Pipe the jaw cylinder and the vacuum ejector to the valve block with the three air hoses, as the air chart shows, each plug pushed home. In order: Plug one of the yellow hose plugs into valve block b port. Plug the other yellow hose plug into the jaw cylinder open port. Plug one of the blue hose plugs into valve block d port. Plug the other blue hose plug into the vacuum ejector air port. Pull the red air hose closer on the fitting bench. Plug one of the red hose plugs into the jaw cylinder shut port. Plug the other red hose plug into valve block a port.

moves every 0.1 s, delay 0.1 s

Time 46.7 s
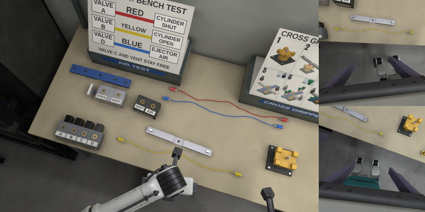C570 R570731234500600500599500489128e643676221 L509739262500600500599500490128e444684227

hold
B504500495
B513500481
B526499463
L502501503 B536498449
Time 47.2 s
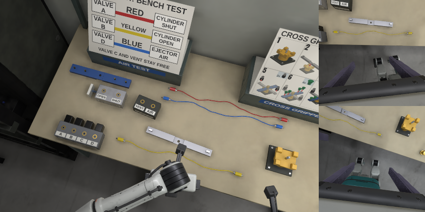C570 R575731238500600500599500484128e647676221 L515739270500600500599500484128e448684238

R502501502 B542498440
B543498438
B540498443
B533498453
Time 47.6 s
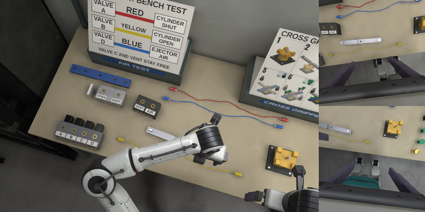C570 R593731251500600500594500466128e661676221 L540739293500600500594500466128e468684274

B522499468
B509500486
L497499498
R498499499
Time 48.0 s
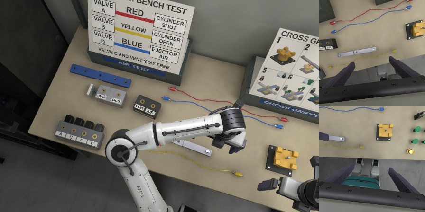C570 R599731254500600500592500461128e665676220 L548739299500600500592500461128e476684285

hold
hold
hold
hold
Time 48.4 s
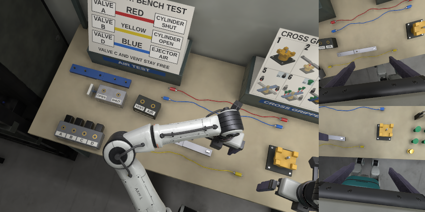C570 R599731254500600500592500461128e665676220 L548739299500600500592500461128e475684284

L488505512501504502460
L475511526501509504460
L461518534501517509460
L451522535502525514460e489513500
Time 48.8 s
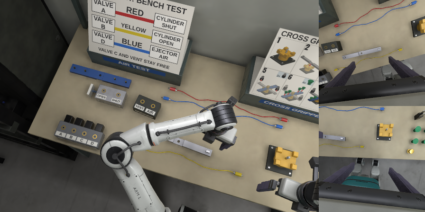C570 R599731254500600500592500461128e665676220 L538743309493600502585507448103e472689285

L445523532502529517460e486513498
L441523528500531518460e482516496
L438525522498530518473e479517493
L437526516496529519500e476519490
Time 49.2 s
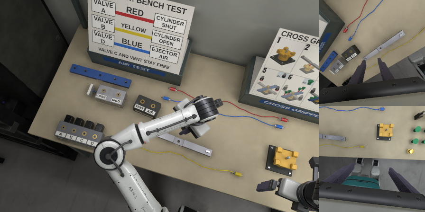C570 R599731254500600500592500461128e665676220 L509755322468594510545524414037e464696283

L436526509495529520500e474521487
L436527504493528520500e473522484
L437528498492527520500e472523480
L439529493490526520500
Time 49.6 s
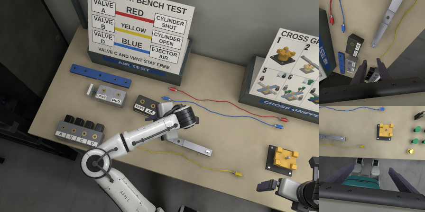C570 R599731254500600500592500461128e665676220 L484766323450585516504521402037e452706276

L443530488489524521500
L449532486489521520500
L462532487492515514500e483526480
L476529490495508508500e489519486
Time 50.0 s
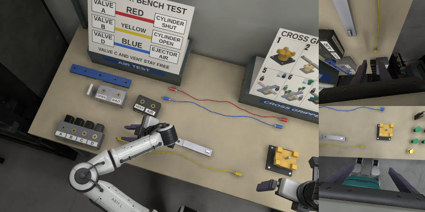C570 R599731254500600500592500461128e665676220 L462780317435572522471503404037e442718266

L488517495e495509494
Le498503498
hold
L500500499500500500500
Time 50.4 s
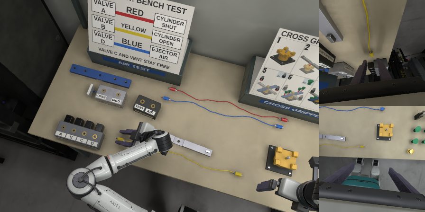C570 R599731254500600500592500461128e665676220 L459784316433571523468500405037e441721264

L500501500
L500508500
L500514499
L499517499
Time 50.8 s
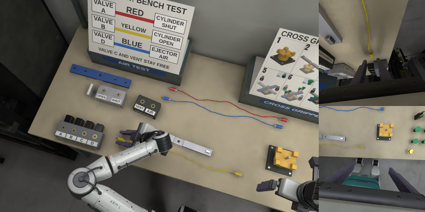C570 R599731254500600500592500461128e664676220 L459787316433571523468500405037e441721265

L499517500
L500512501
L501506500
hold
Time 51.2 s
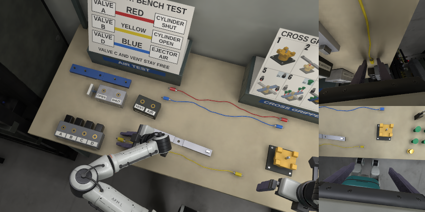C570 R599731254500600500592500461128e664676220 L459793316433571523468500405037e442721266

L500501500
L500501500500500500464
hold
hold
hold
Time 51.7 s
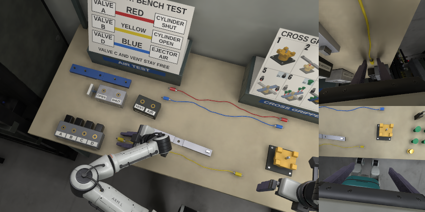C570 R599731254500600500592500461128e664676220 L459793316433570523468500405020e442721266

hold
hold
hold
hold
L499483500
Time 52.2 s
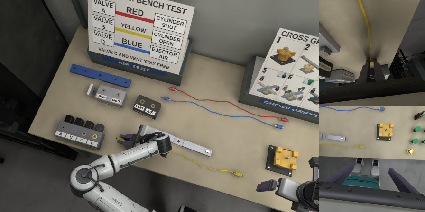C570 R599731254500600500592500461128e664676220 L459793316433570523468500405015e442721266

L498465500501499498500
L497453500510495491500
L495448498519490484500e481517459
L491447494523487480500e483521453
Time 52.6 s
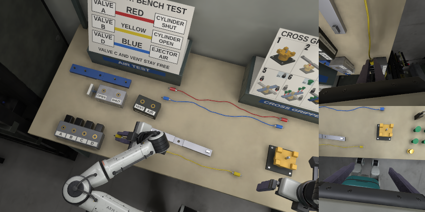C570 R599731254500600500592500461128e665676220 L458774316441576529476518405015e436725253

L486450489523485478500e487522451
L480454484521484476500e491520449
L475459479519484474500e494516443
L468466475517484473500e499513439
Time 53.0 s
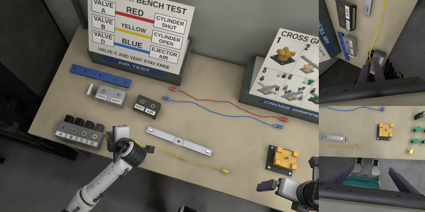C570 R599731254500600500592500461128e665676220 L450754309463582543511550414015e432734230

L462473476516483473500e504508438
L455485486514483472500e507506445
L451496498512484471500e508510465
L454507514510484470500e505514491
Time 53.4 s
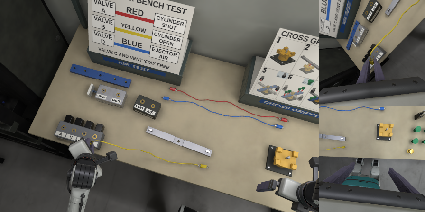C570 R599731254500600500592500461128e665676220 L431746302487583555554552434015e434738208

L461517528508484470500e501512509
L468525535506484469500e499510518
L473530536504485469500e499509522
L478536531502486471500e500509522
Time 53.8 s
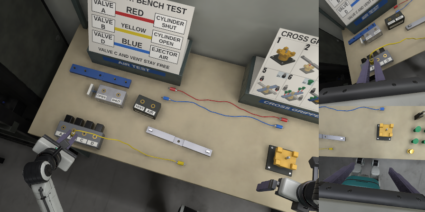C570 R599731254500600500592500461128e665676220 L416756316513577562586522454015e434743215

L482541525501488474500
L489540516500493485500
L495534508500498496500
L500520503
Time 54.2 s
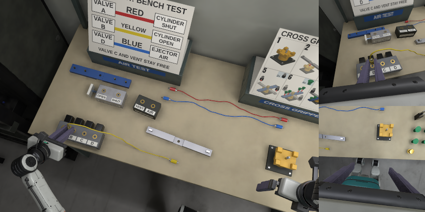C570 R599731254500600500592500461128e665676220 L410773323525572565593500464015e434746220

L501507501
hold
hold
hold
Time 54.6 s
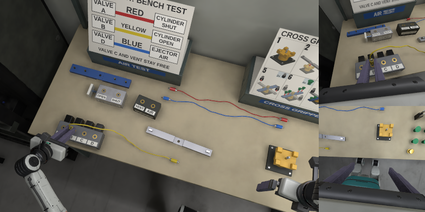C570 R599731254500600500592500461128e665676220 L410775323525572565593501464015e435747220

hold
L500504500
L500508500
L499508500
L500507500
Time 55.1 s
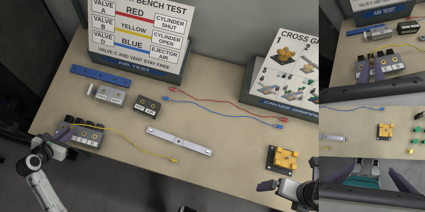C570 R599731254500600500592500461128e665676220 L410777323525572565593501464015e435748220

L500509500
L500512498
L500516498
L499520497
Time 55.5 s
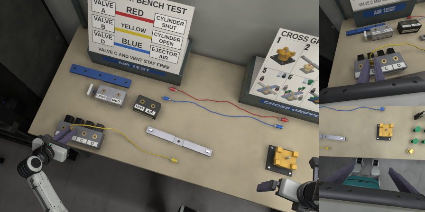C570 R599731254500600500592500461128e665676220 L410779323524570567593502464015e436749219

L499519497
L500514498496500499500
L500507499
L500501500
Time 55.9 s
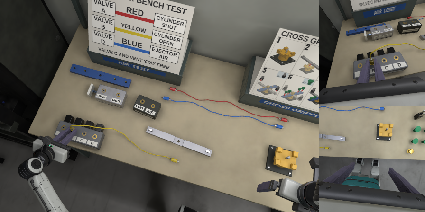C570 R599731254500600500592500461128e665676220 L410780323525570567593501464015e436749219

L501499500
hold
hold
L500499499500500500516
hold
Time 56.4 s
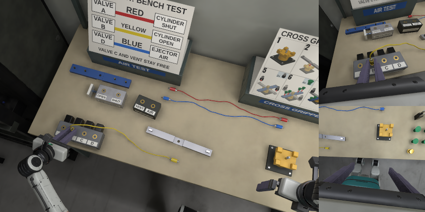C570 R599731254500600500592500461128e665676220 L410780324525572565593500464015e435748219

hold
hold
hold
L500500500
L500498498
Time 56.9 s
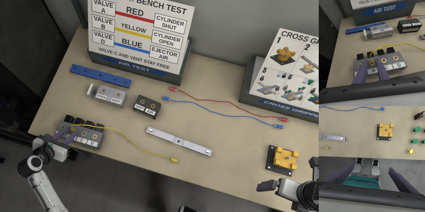C570 R599731254500600500592500461128e665676220 L410780323525572565593500464031e435748219

L501488489e501502494
L504476477499499499500
L519469470492495491500
L537468468484491482505
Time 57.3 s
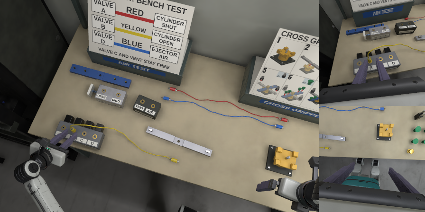C570 R599731254500600500592500461128e665676220 L414771315526573563594493468031e435747214

L551473472479488478500
L560480476477486477500e498490496
L565487480476485478500e498492500
L567491483475485479500e497491503
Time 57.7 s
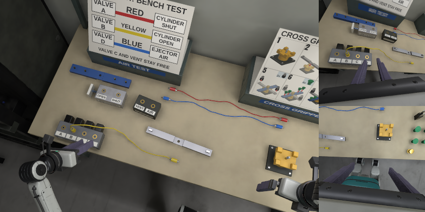C570 R599731254500600500592500461128e665676220 L438761304540580545590457497036e434742211

L568495485473485481500e496489506
L568498487472485483500e495487510
L568501489472485485500e495487514
L569504490471484486500e495486518
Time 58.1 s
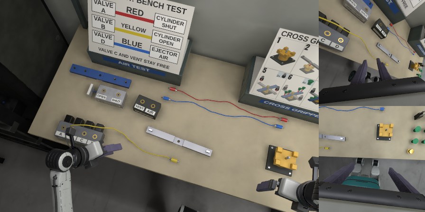C570 R599731254500600500592500461128e665676220 L468760298552583522574444538036e432737215

L568508491470484488500e495483521
L567511492470485490500e496483527
L566516494470485492500e498485533
L563522494470485493500e500487535
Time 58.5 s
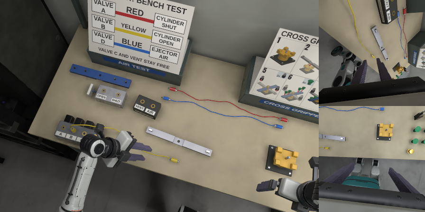C570 R599731254500600500592500461128e664676220 L497765295561580499553461575036e431730227

L557529495470486495500
L549535496471487497500
L533536498478490499500
L517532499485493499500
